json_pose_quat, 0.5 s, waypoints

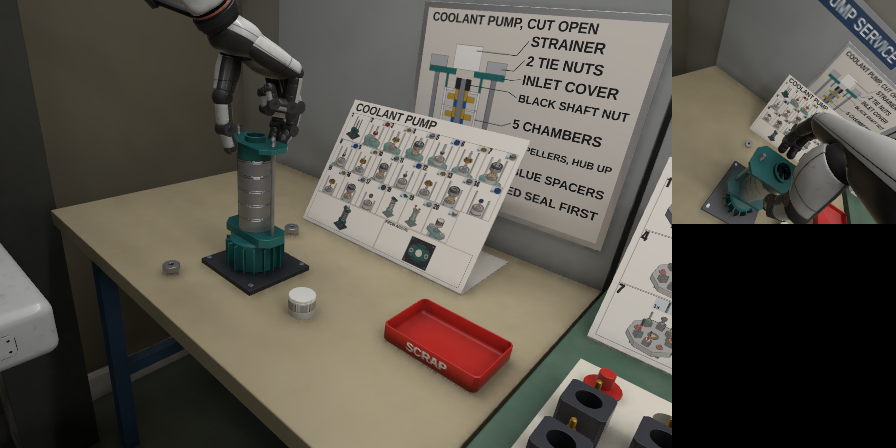R 532 -81 249, 0 -1 -100, 100 -2 0, 75, tips 22 18 177, 34 115 178, 9 115 178, -14 58 90, -31 56 81. Base. Camera 46 -711 457, 68 61 -41, 69 -72 7
{"arm": {"position": [0.532, -0.081, 0.249], "rotation": [0.004, 0.713, 0.701, -0.006], "gripper": 0.075, "thumb": [0.022, 0.018, 0.177], "index": [0.034, 0.115, 0.178], "middle": [0.009, 0.115, 0.178], "ring": [-0.014, 0.058, 0.090], "little": [-0.031, 0.056, 0.081]}, "base": [0.000, 0.000, 0.000]}

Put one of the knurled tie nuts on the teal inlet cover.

{"arm": {"position": [0.532, -0.081, 0.277], "gripper": 0.076, "middle": [0.009, 0.114, 0.178], "ring": [-0.014, 0.057, 0.093], "little": [-0.030, 0.056, 0.084]}}
